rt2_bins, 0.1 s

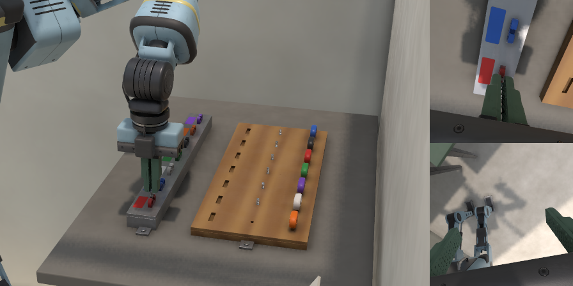R 331 -320 332, 0 0 -100, 0 -100 0, 110. L 424 265 69, 0 0 -100, 83 55 0, 4. Base. Camera 1327 -462 720, -64 63 -44, 70 72 1

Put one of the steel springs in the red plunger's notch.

0 128 128 128 128 128 128 0 128 128 126 128 128 128 255 128 128 128
